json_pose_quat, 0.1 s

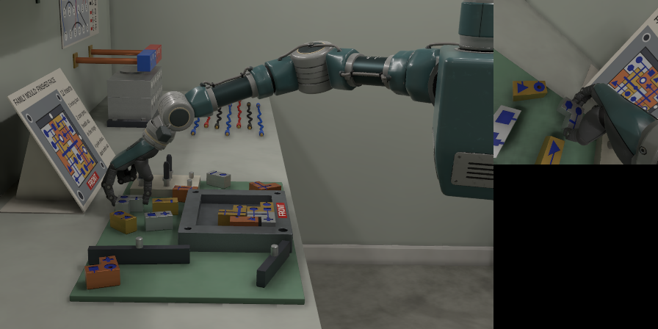R 737 -156 892, -1 0 -100, 96 29 0, 50, tips 15 13 124, 24 78 125, 7 78 125, -9 40 60, -21 40 55. Base. Camera 162 1100 1382, 23 -93 -29, -97 -25 2
{"arm": {"position": [0.737, -0.156, 0.892], "rotation": [0.003, -0.598, -0.802, 0.001], "gripper": 0.050, "thumb": [0.015, 0.013, 0.124], "index": [0.024, 0.078, 0.125], "middle": [0.007, 0.078, 0.125], "ring": [-0.009, 0.040, 0.060], "little": [-0.021, 0.040, 0.055]}, "base": [0.000, 0.000, 0.000]}

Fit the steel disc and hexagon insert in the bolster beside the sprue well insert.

{"arm": {"position": [0.737, -0.156, 0.893], "gripper": 0.035, "thumb": [0.017, 0.043, 0.117], "index": [0.023, 0.063, 0.122], "middle": [0.006, 0.063, 0.121], "ring": [-0.010, 0.041, 0.057], "little": [-0.021, 0.041, 0.051]}}
